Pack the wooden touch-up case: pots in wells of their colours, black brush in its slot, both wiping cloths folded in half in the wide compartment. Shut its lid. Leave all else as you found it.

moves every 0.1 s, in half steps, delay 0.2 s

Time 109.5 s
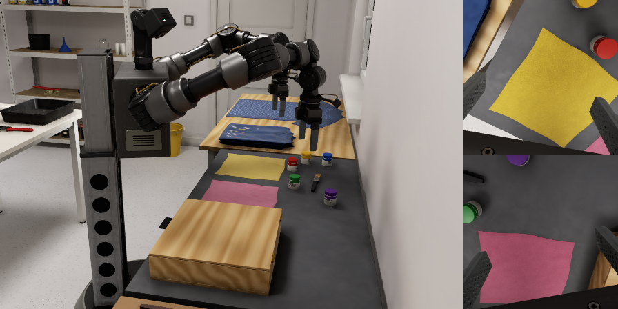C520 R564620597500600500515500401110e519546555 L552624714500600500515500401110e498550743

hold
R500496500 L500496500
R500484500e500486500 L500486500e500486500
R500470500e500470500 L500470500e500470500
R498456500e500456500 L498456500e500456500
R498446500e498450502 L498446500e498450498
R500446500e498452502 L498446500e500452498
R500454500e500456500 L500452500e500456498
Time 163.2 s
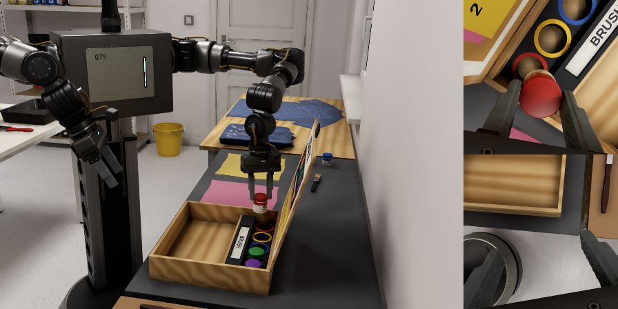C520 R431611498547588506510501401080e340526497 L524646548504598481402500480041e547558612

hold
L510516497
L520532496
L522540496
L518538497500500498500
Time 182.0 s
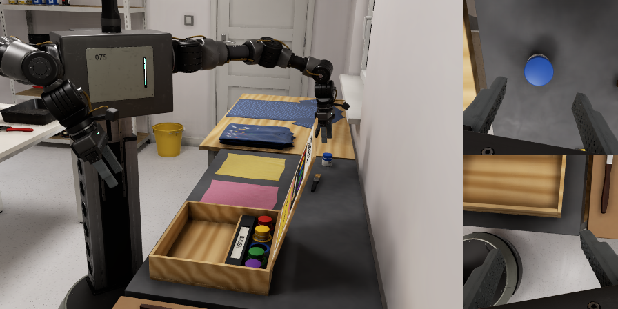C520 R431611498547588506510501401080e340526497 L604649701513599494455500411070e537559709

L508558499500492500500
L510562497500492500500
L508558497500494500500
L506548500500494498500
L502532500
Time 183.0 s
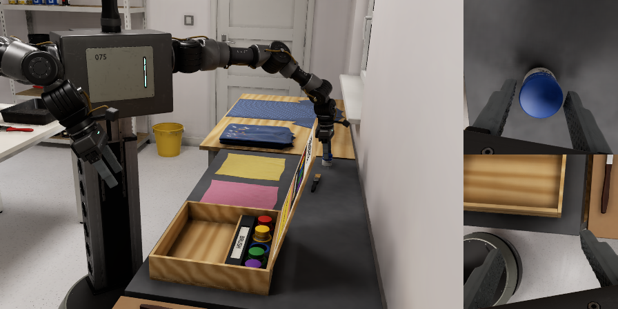C520 R431611498547588505510501401080e340526497 L607668701513599495462500408044e544563699

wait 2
L500474500
L500448498
L496420494
L489410487500502500500
L473420462500508500500
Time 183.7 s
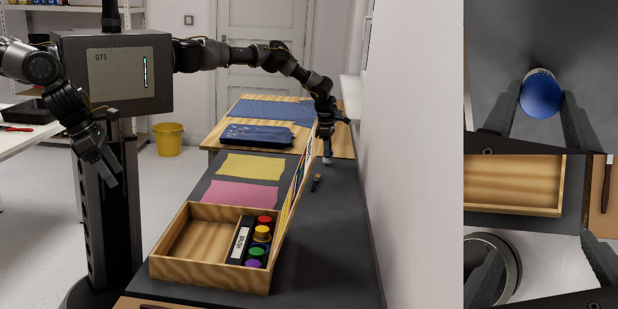C520 R432611498547588506510501401080e340526497 L607663701514599495462500408041e542562701

L457442437500514502500
L443468414500518502500
L436488405500518500500
L432498399500520500500
L432498401498520502500
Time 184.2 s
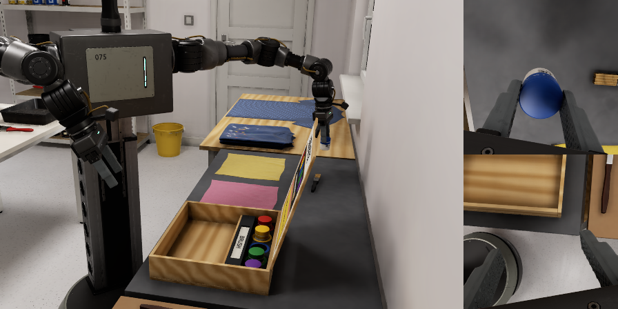C520 R431611498547588506510501401080e340526497 L599646689513599494455501411041e535559712

L430498401498520502500
L432500401500518502500
L432500399500518500500
L432500399500520500500
L432498401498520502500
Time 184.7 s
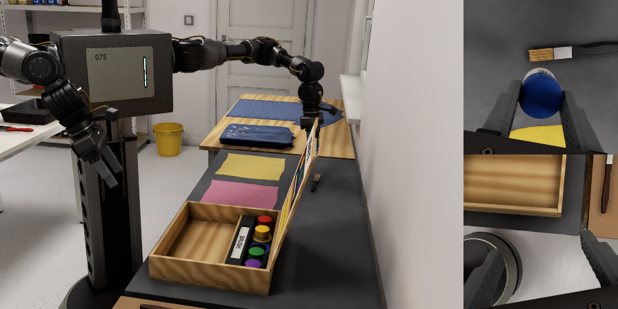C520 R431611498547588505510501401080e340526497 L582646664512599492440501420041e535558712

L430498399498520502500
L432498401500518502500
L432498401500520502500
L434498401500520500500
L432498401500520500500
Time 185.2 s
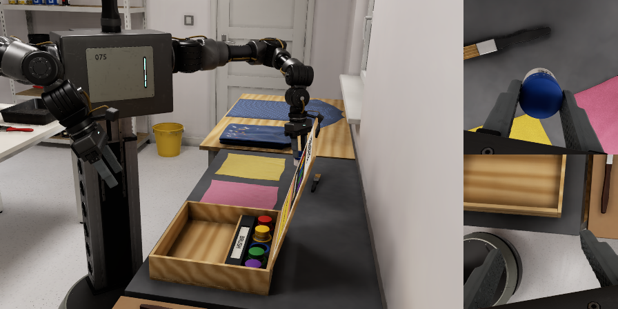C520 R431611498547588505510501401080e340526497 L565645639511599490428501431041e543559701

Re500500500 L432498403500518500500e537498405
L434498403500518502500e534496397
L436496401498520500500e530492391
L436500401500520500500e523500384
L442498398500520500500e514500376
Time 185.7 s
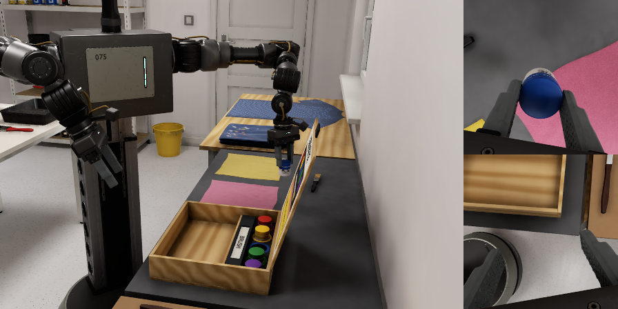C520 R432611498547588505510501401080e340526497 L548645613509599489417501444041e553559677

L446500394500518502500e506504375
L452500393e498494376
L456502397e490490378
L462500399498496500500
L468502398498492500500
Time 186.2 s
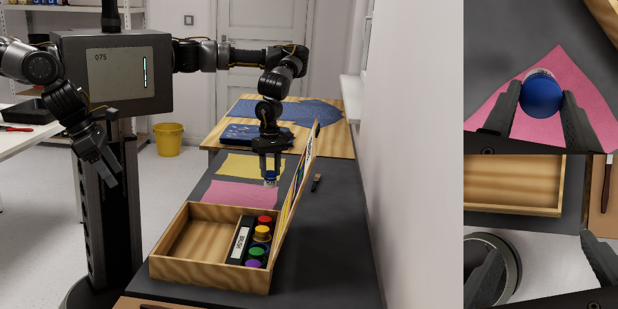C520 R432611498547588505510501401080e340526497 L533645587506599488409500458041e556559646

L472500396498488500500
L476502398500488500500
L478502397500488498500
L480504397500488498500
L480504397498488500500e451502408
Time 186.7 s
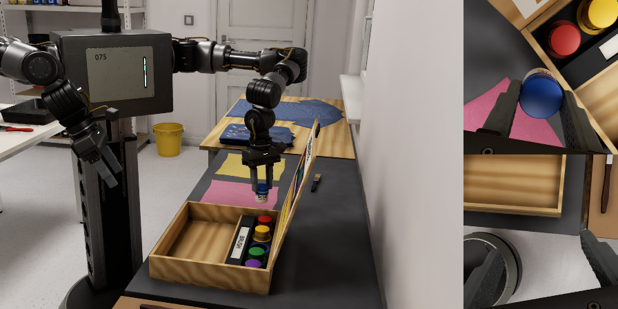C520 R431611498547588505510501401080e340526497 L525646560507599488413500451041e549559618

L482502395498488500500e445498410
L484502397498490498500
L482502401498490498500
L485502417498492500500
L489500435500492500500
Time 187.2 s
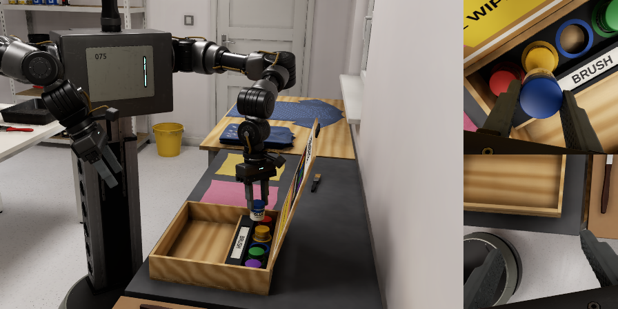C520 R431611498547588505510501401080e340526497 L520647534508599489418500442041e536559594

L495500458
L496500476
L499500490498498500500
hold
hold
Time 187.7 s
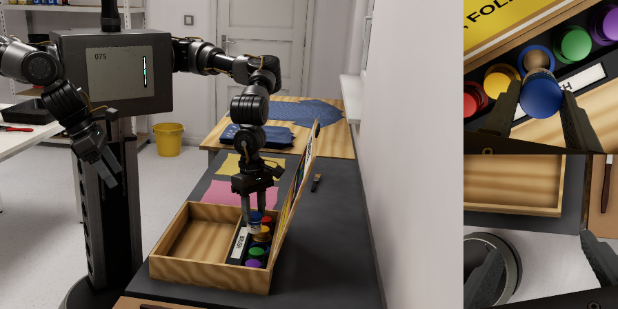C520 R431611498547588506510501401080e340526497 L517648519509599490422501438041e524561582

hold
L510516497
L520532494500500498500
L522540496
L518536497
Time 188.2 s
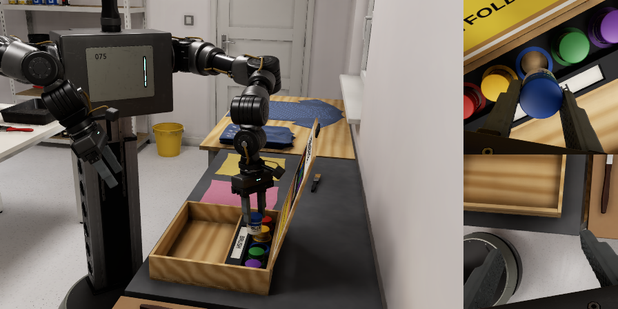C520 R431611498547588506510501401080e340526497 L518649518509599489422500437041e524562582

L508534499
L502532500
L500532500
L498532500
L500530500
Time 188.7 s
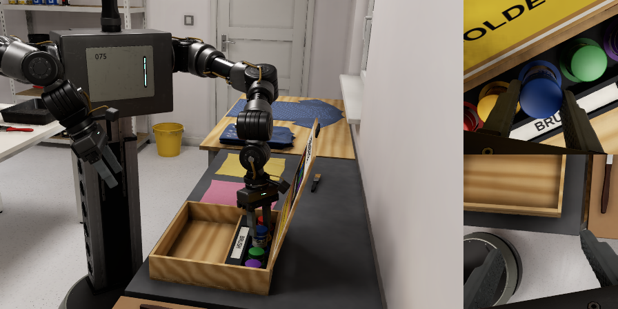C520 R431611498547588506510501401080e340526497 L522658517510599489422501437041e522568581

L500528500
L500516500
hold
hold
hold
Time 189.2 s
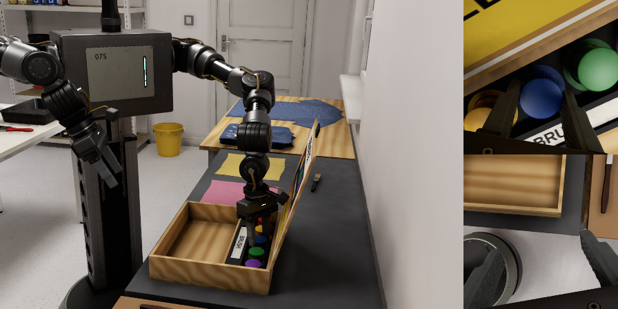C520 R431611498547588506510501401080e340526497 L522666517510599489422501437041e520573580

hold
L500500500500500500514
L500500500500500500506
hold
L500498502
hold
L500498500
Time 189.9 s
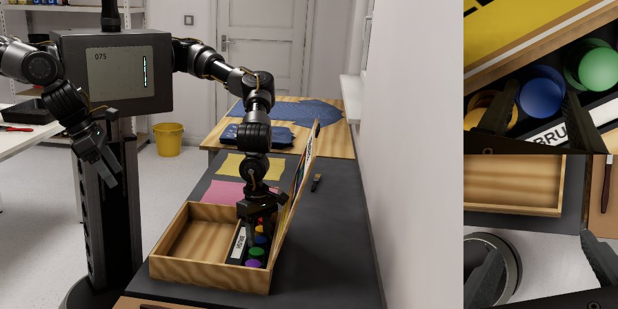C520 R431611498547588506510501401080e340526497 L522666517510599489422501437047e520573580

L500494500
L500476500e506478500
L500452500
L500426500
L500416506500502500503
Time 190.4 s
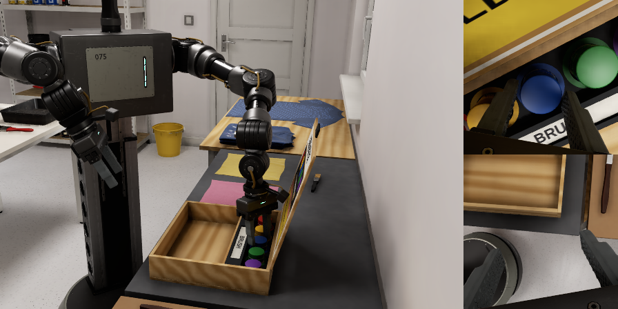C520 R431611498547588506510501401080e340526497 L522663517510599489422501437047e521571580

L504432530498510500500
L506456556496520500500
Re500500500 L511480583492528501500e579480588
L512492603490534499500e585484608
L513496613490538499500
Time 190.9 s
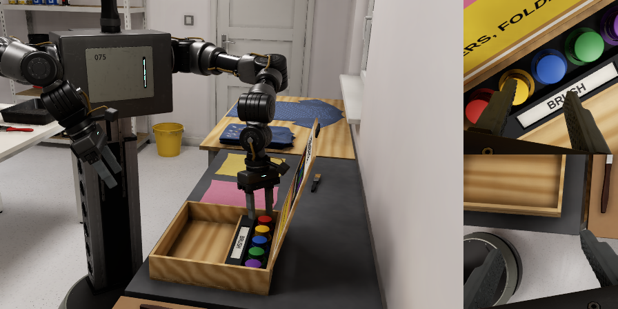C520 R431611498547588506510501401080e340526497 L522647525509599486416499445050e530560588

L511498615490538499500
L511498613490538501500
L513500611490538501500
L519502609490538501500
L525502608490538499500
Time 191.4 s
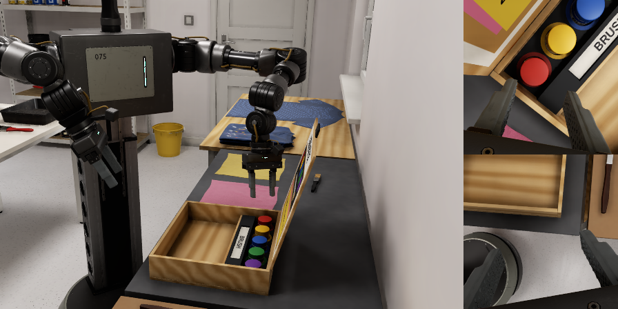C520 R431611498547588506510501401080e340526497 L525645553503596474403497475050e549559618

L530502606490534499500
L536504605492530501500
L542508605494520500500
L550508602496512500500
L556510600498510500500
